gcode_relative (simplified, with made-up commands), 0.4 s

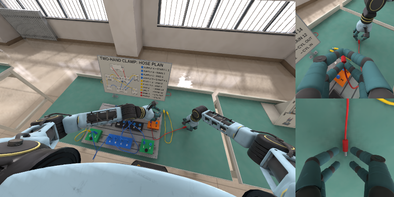R 468 -246 14, 0 0 -100, 85 52 0, 22, tips 18 -19 131, 19 19 131, -19 19 131, -19 -19 131. L 424 4 214, 44 -62 -64, -82 -58 0, 0, tips 18 2 130, 19 -7 132, -19 -8 133, -19 7 133. Base. Camera 126 13 767, 58 11 -81, 18 -98 0

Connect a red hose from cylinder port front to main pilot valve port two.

T1 G91 G1 X0.4 Y0.0 Z-8.9 A0.0 B0.0 C0.0 S12.4
T1 M100 (thumb) 0.0 3.9 0.1
T1 M100 (index) 0.0 -5.1 0.0
T1 M100 (middle) 0.0 -5.3 -0.1
T1 M100 (ring) 0.0 4.8 -0.1
T2 G91 G1 X-0.2 Y0.3 Z0.1
